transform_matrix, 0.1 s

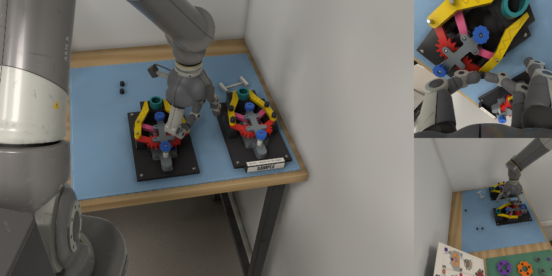R 551 -138 862, 0 0 -100, 93 -37 0, 6, tips 0 -17 156, 30 95 176, 0 12 160, -30 96 176. Base. Camera -263 -258 1658, 70 6 -71, 14 -99 5
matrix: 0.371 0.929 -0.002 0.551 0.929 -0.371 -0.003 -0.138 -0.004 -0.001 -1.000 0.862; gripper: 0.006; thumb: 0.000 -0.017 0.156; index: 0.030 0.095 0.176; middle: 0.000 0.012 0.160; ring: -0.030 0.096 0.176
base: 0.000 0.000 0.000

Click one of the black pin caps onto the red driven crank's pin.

matrix: 0.371 0.929 -0.001 0.550 0.929 -0.371 -0.004 -0.138 -0.004 0.000 -1.000 0.856; gripper: 0.000; thumb: 0.000 -0.015 0.155; index: 0.030 0.096 0.176; middle: 0.000 0.007 0.158; ring: -0.030 0.095 0.176
